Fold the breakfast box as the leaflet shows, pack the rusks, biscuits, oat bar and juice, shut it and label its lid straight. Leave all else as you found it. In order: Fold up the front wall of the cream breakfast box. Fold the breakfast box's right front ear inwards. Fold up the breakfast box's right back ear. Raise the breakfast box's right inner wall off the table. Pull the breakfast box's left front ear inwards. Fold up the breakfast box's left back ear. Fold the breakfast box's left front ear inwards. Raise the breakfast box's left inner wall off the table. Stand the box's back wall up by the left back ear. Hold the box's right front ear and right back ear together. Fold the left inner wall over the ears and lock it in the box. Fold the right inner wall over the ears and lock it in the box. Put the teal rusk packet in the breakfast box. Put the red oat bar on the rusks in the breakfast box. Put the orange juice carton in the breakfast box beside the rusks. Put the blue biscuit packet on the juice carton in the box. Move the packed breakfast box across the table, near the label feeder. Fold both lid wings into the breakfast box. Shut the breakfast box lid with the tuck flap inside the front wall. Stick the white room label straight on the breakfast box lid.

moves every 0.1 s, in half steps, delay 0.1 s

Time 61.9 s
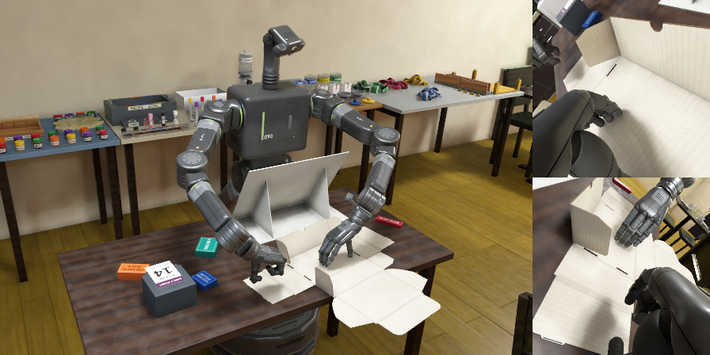C523 R507703549510599505585489551027t516518606i516576607m506544575r490540566l479539560e449638595 L564711592501600494593501537091t519507624i520401625m504401624r488401622l472401605e612638669

R497516495
hold
hold
R500514498
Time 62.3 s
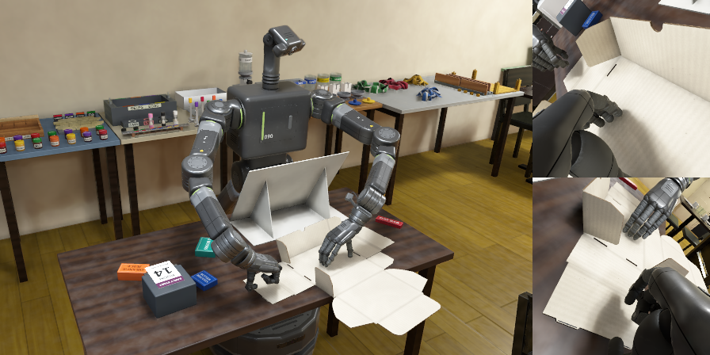C523 R505708548509599505585490551027t516518606i516576607m506544575r490540566l479539560e452640595 L564711592501600494593501537091t519507624i520401625m504401624r488401622l472401605e612638669

R500528498
R502534500
R504526499
R502520500
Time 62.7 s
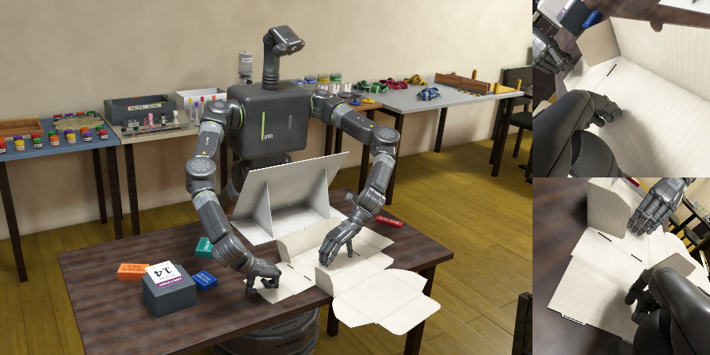C523 R505712548509599505585490551027t516518606i516576607m506544575r490540566l479539560e455643596 L564711592501600494593501537091t519507624i520401625m504401624r488401622l472401605e612638669

R502516501
R507510502
R510504506e497496497
R512504507
